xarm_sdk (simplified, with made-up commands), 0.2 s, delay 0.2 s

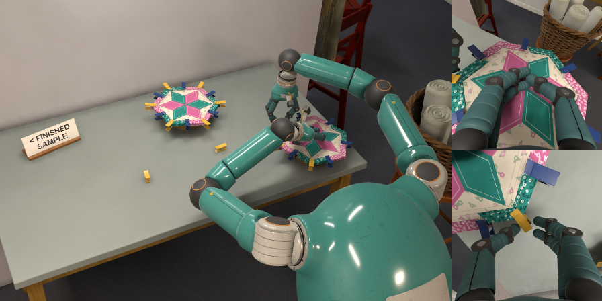R 650 -124 871, 0 1 -100, 24 97 1, 21, tips 0 -19 146, 12 19 147, -12 18 146. L 522 -180 885, 28 -78 -55, -90 -41 12, 0, tips 0 7 144, 12 -2 146, -12 0 142. Base. Camera -693 833 2182, 65 -36 -67, -45 -89 5
right.set_servo_cartesian([650.4, -124.2, 871.3, 179.6, 0.1, 166.1])
right.set_gripper_position(139)
right.move_thumb(0.0, -19.4, 145.5)
right.move_index(11.5, 18.8, 146.9)
right.move_middle(-11.5, 17.8, 146.5)
left.set_servo_cartesian([521.6, -179.7, 885.3, 167.8, -55.5, -55.3])
left.set_gripper_position(0)
left.move_thumb(0.0, 7.4, 143.6)
left.move_index(11.5, -1.6, 146.0)
left.move_middle(-11.5, -0.5, 141.6)
base.move(0.0, 0.0, 0.0)

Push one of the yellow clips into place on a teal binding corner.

right.set_servo_cartesian([649.4, -124.9, 870.6, 179.6, -0.2, 166.1])
right.set_gripper_position(76)
right.move_thumb(0.0, -14.4, 145.5)
right.move_index(11.5, 12.8, 146.9)
right.move_middle(-11.5, 12.8, 146.5)
left.set_servo_cartesian([521.2, -179.3, 870.9, 167.9, -54.2, -55.3])
left.move_thumb(0.0, 7.2, 143.2)
left.move_index(11.5, -1.1, 145.8)
left.move_middle(-11.5, -6.7, 146.2)
base.move(0.1, 0.0, 0.0)
